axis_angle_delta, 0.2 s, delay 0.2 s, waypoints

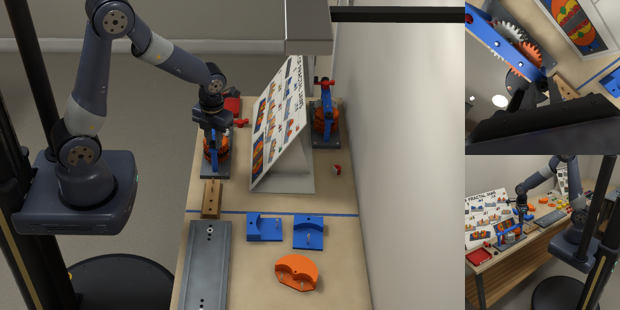R 401 161 927, 0 0 -100, 87 -50 -1, 23. Base. Camera 527 -1120 2022, -4 75 -67, 100 4 -2

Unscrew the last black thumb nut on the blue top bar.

position: 0.1 -0.1 0.0; rotation: 0.00 -0.01 1.00 54.9; gripper: 1.7
base: 0.0 0.0 0.0
